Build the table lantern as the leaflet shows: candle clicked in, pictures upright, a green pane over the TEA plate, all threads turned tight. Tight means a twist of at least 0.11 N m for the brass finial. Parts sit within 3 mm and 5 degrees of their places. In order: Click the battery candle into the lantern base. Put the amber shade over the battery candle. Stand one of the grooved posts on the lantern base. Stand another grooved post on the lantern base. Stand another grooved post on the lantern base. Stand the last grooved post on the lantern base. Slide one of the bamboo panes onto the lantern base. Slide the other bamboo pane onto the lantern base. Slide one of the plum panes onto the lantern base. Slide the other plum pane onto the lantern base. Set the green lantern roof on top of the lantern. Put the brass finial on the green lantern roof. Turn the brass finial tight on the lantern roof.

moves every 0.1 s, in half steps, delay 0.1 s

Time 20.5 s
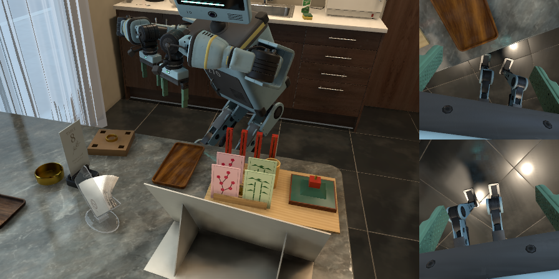C532 R433652617500600500434500576110e395610683 L467637535500600500435500576110e542595518

hold
R500496500 L500496500e497510496
R500484500e500508496 L500482500e492516494
R500468500e502506492 L500468500e491510496
R500456500499500502500e502494492 L500456500e487502498
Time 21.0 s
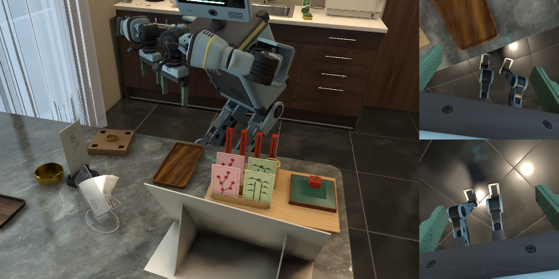C532 R433648617500600499434500576110e395610682 L467633535500600500435500576110e540597517

R500450500e504484491 L502450501e487498500
R500450500e505478494 L499450502499500502500e488488503
R500454500e506472496 L500454500e491480505
R500456500e505470498 L500456500e491476505
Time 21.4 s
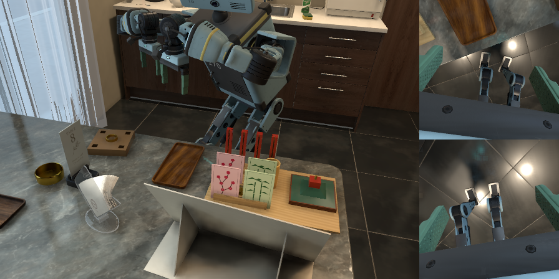C532 R433637617499600499435500576110e396605681 L467622535499600500435499576110e538594517

R500456500e505468498 L500456500e490476506
R500462500e505474498 L500462500e493478506
R500462500e505474498 L500462500e492480507
R500462500e507474499 L500462500498500499500e492480507
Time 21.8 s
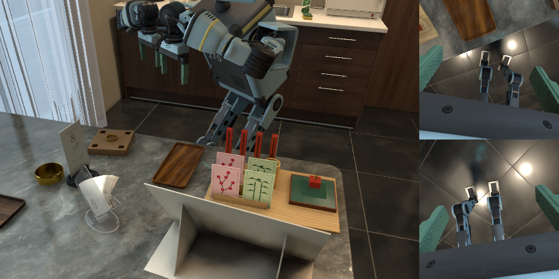C532 R433628617499600499434500576110e397599681 L467612535499600500435499576110e536589518

R500464500e509476500 L500466500e492480507
R500474500e510478502 L500474500e498474508
R500490500501500498500e506494501 L498490499501500498500e502484505
Re504508497 L498502499
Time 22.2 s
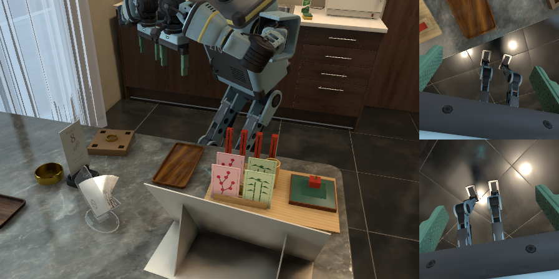C532 R433623617500600499434500576110e399595681 L467607535500600500435500576110e536585520

hold
hold
R500498500
hold
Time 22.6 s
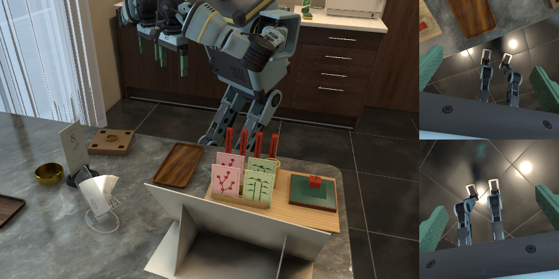C532 R433623617500600499434501576110e399596681 L467607535500600500435500576110e535585520

L502498501
L505494503499504502500
L511488505496510503500e515482496
L520484509494516504500e529466494
L531482515492522503500e540452495
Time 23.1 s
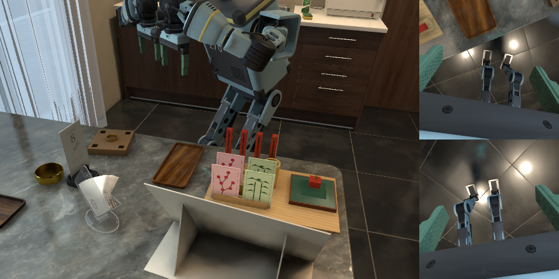C532 R433623617500600499434501576110e399596681 L469606536499600498439501579110e539581519

L542482518493526501500e552444494
L552488520494528499500e558446499
L561494525496528498500e569448499
L567498527501526498500e572452503
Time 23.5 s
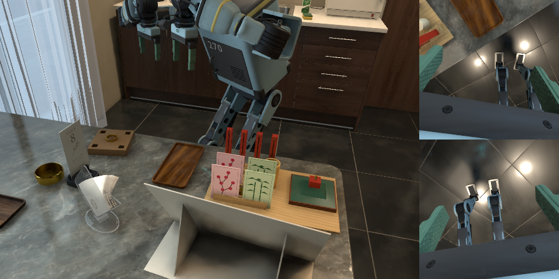C532 R433623617500600500435501576110e399597681 L479603540497600493456505590110e552570519

L568504530504524495500e570456507
L565512531507522494500e565466509
L559512530508518497500e557474510
L550512526508514497500e548484507
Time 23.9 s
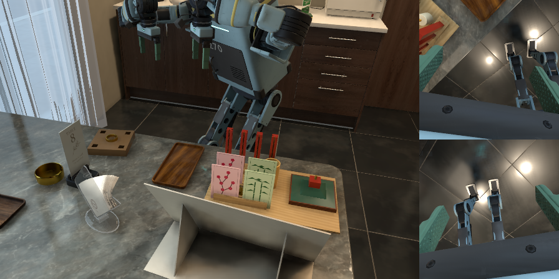C532 R433623617500600499434501576110e399596681 L493605546499600496473504596110e566562520

L537508520506510496500e535488506
L521506512505504498500e521496503
Le508498502
L502500501
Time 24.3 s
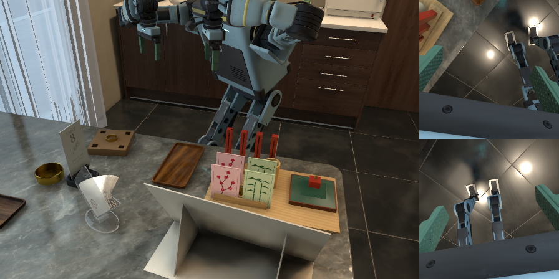C532 R433623617500600499435501576110e399596681 L500606550500600500478500598110e572561521

hold
hold
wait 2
R498496504502496501500e498488504
R494492508503490504500e498476510
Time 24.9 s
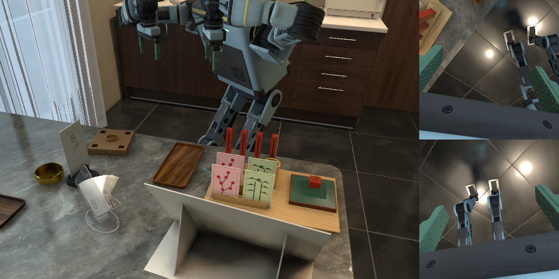C532 R433623617500600500434500575110e399595681 L500606550500600500478500598110e572561521

R491486514503486504500e497466516
R490484517503482504500e497454525
R488482521503480504500e498448532
R486476524503478504500e502444534
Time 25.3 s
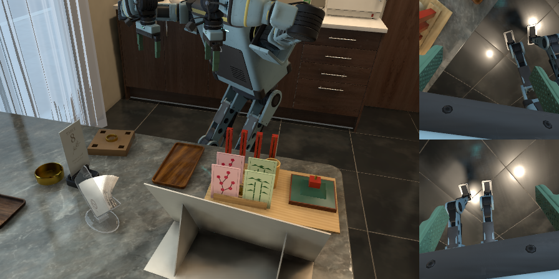C532 R431620620497600502426497567110e399586686 L500606550500600500478500598110e572561521

R484476530505478503500e503442539 L500500500
R483474532504478500500e507438545
R485472533503478499500e513438553
R486472533501480498500e515442552
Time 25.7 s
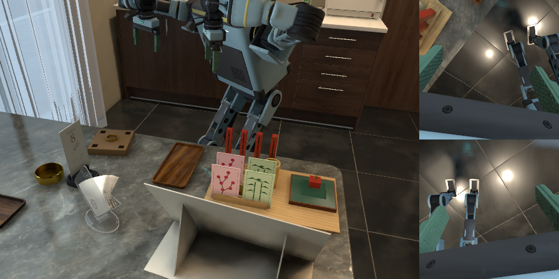C532 R428614626495600504416494553110e400573696 L500606550500600500478500598110e572560521

R488478534502482496500e516454550
R490476531498482495500e519458549
R492478525495484496500e518466546
R494482522497488496500e515474538
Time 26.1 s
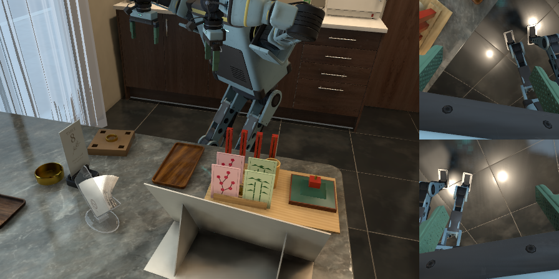C532 R425609633497600502409497541110e404564707 L500606550500600500478500598110e572560521

R496486518497492496500e513482528
R499490511497494496500e509488522
R499494506499496497500e506494512
Re502496505
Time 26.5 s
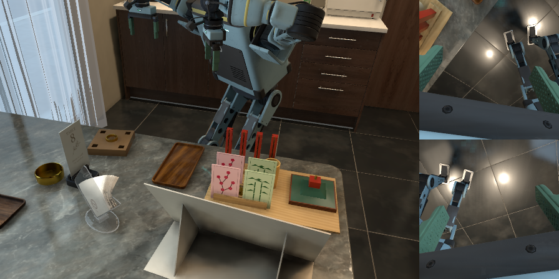C532 R425606637500600500406500535110e406561711 L500606550500600500478500598110e571561521

hold
hold
hold
hold
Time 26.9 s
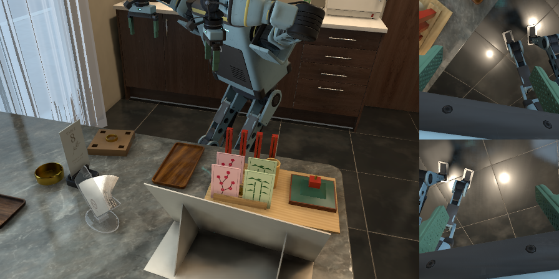C532 R425606637500600500406500535110e406561712 L500606550500600500478500598110e572560521

B503502505
B509506515
B516511527
B523516539
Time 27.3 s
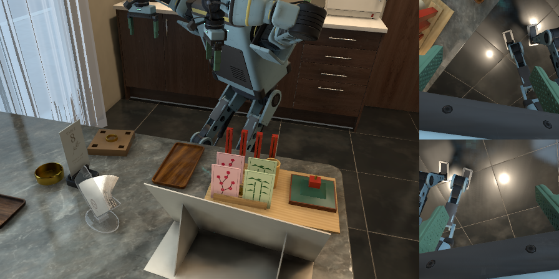C532 R425606631500600500405500532110e403561702 L503606547500600500475500597110e576560519

B530520550
B535524560
B539527567
R501500498 B541530572
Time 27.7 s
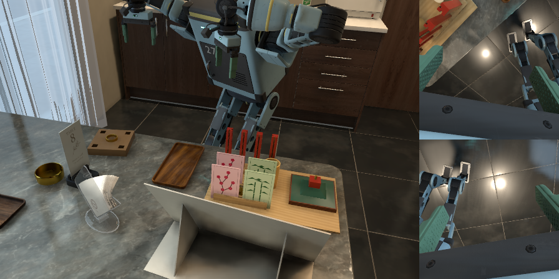C532 R426606598500600500401500516110e393561661 L517606527500600500460500592110e596560511

B543532575
B544532576
B543531575
B541530572
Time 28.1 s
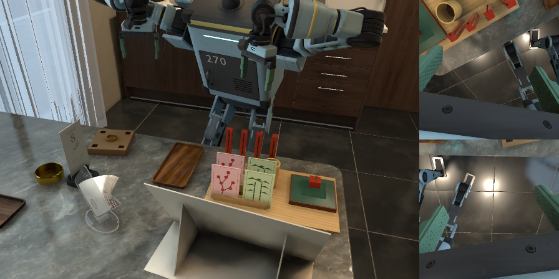C532 R438606551500600500400500494110e391561605 L542606503500600500440500580110e623560505

B538528567
B535525560
B530521552
B524516541
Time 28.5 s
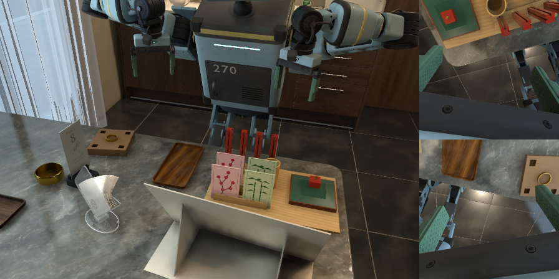C532 R455606518500600501403500476110e397561569 L566606489500600500427500568110e641560505

B517511530
B510506518
hold
hold
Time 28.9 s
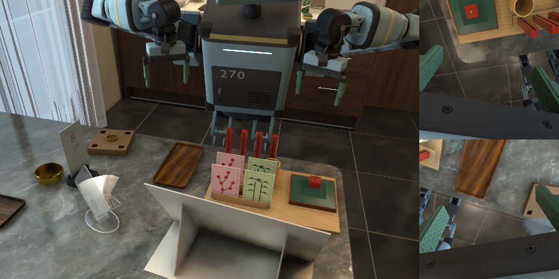C532 R466606501500600501406500467110e404561547 L580606483500600500421499561110e653560507

R498500504500500500460 L487514505500496500462 B500500500
R500500500500500500460 L475536506500490500500
R502500496500500500460 L462560506500482500500
R501500498500500500469 L448576511500476500500
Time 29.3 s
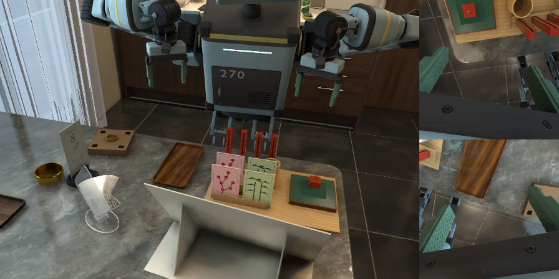C532 R466606501500600500406500466080e404561547 L576612484500600500417500556083e650561504

L437588517500472500500e448506455
L434594517498470499500e439508451
L438590515497472501500e438514453
L446582512499474502500e440518458
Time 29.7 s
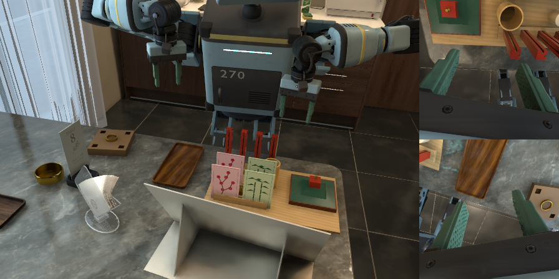C532 R466606501500600500406500466056e404560546 L562631488501600500407501538072e637564493

L460560510499480502500
L472540507499488502500
L485520504
R500500500 L496506500500498500500
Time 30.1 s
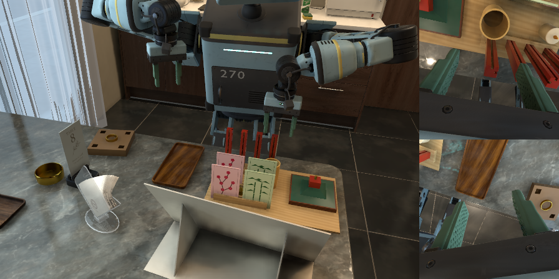C532 R466606501500600500406500466056e404560546 L554643490500600499403500526072e629567488

hold
hold
L496508485
L494522471
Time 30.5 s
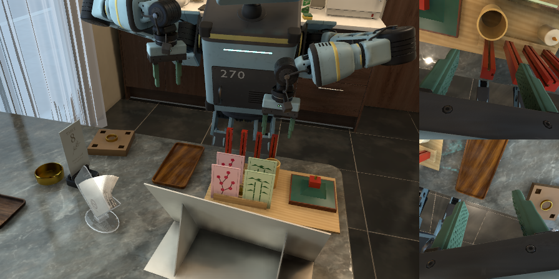C532 R466606501500600500406500466056e404560546 L554643489500600499403500525072e628567488

L493542468502500501500
L495558473
L497572488e485534486
L499578497
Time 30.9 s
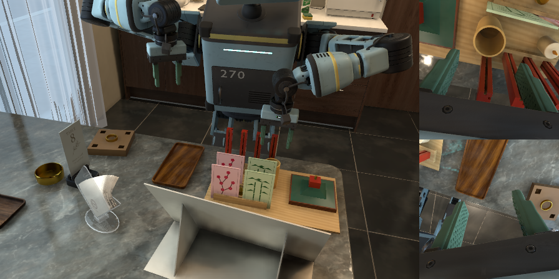C532 R466606501500600500406500466056e404561546 L553654483500600501403500525072e626574485

L500576500
L500570500
L500554500
L501536498
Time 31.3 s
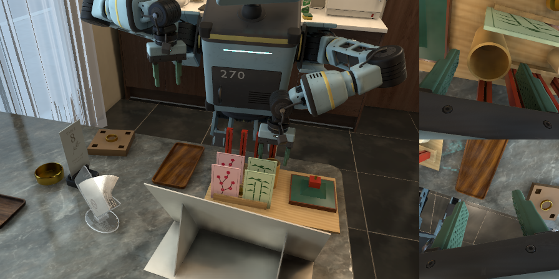C532 R466606501500600500406500466056e404561546 L553670483500600500403500525072e623583482

L500518500
hold
L500500500
hold
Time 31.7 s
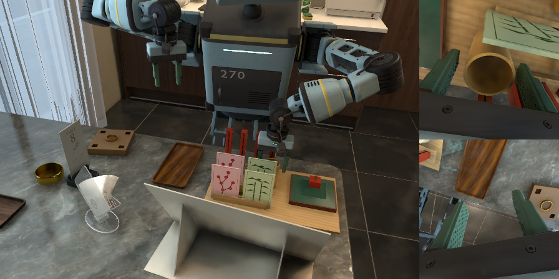C532 R466606501500600500406500466056e404561546 L553673483500600500403500525072e623584482

L500500500500500500460
L500500500500500500460
L500500500500500500460
L500500500500500500460
R503502499 L500496500500500500490
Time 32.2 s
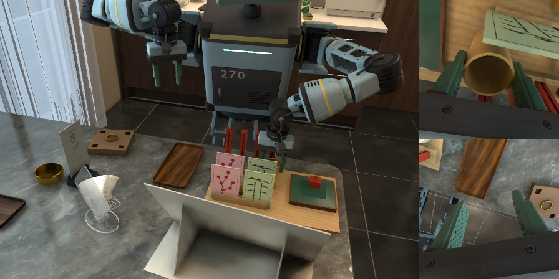C532 R466606501500600500406500466056e404561546 L553673483500600500403500525054e623584482

R514510498500504500500 L500478500500500500490
R531520499500510500500 L503456499500502500490e510468507
R552532498497516501500 L513430500500506500500e522452515
R569542495496522500500 L527410499500512500500e537446524
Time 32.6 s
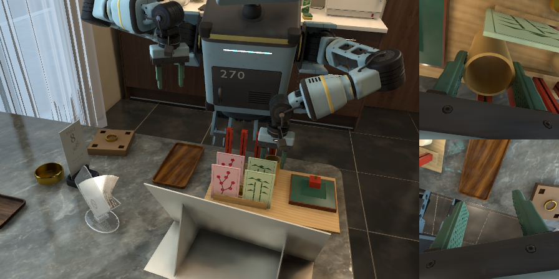C532 R471609501500600500404500471056e407559542 L553667483500600500403500526054e625578484

R585552494496526500500 L539398501500516500500e554448535
R594558494496528500500 L547390498500520500500e564450543
R596560494496528500500 L551388500501522498500e562454547
R596560494496530498500 L551390500501522498500e558458550
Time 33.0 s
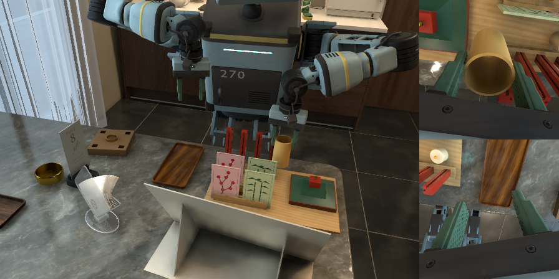C532 R490621499498600497400498491056e421556527 L562644483499600500408499539054e639567493

R595558492496530498500 L551388500501522498500
R594560494496528498500 L551390500501522498500
R585554494495526497500e591504448 L547398498500520500500
R574546493495524497500 L542410500500518500500
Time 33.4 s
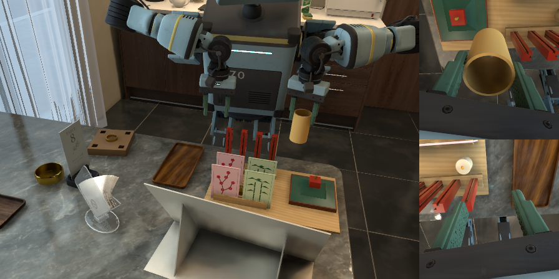C532 R510634498498600495401499513056e440557513 L573620483500600499415500553054e650561503

R555532495496518498500 L531430499501514498500
R537522497498512499500 L521454499501510498500
R517512497 L510478498
L502494501
